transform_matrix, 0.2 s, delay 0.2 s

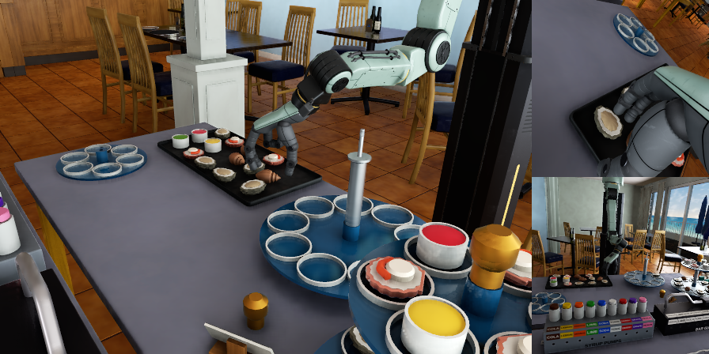R 600 103 87, 0 0 -100, 72 -70 0, 68, tips 19 12 149, 31 99 150, 8 99 150, -13 48 79. Base. Camera 903 1034 517, -27 -86 -43, -96 29 1
matrix: 0.698 0.716 -0.005 0.600 0.716 -0.698 0.003 0.103 -0.001 -0.005 -1.000 0.087; gripper: 0.068; thumb: 0.019 0.012 0.149; index: 0.031 0.099 0.150; middle: 0.008 0.099 0.150; ring: -0.013 0.048 0.079
base: 0.000 0.000 0.000

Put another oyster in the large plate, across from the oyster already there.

matrix: 0.789 0.614 0.004 0.638 0.614 -0.789 0.001 0.070 0.004 0.002 -1.000 0.069; thumb: 0.019 0.013 0.149; ring: -0.013 0.049 0.080
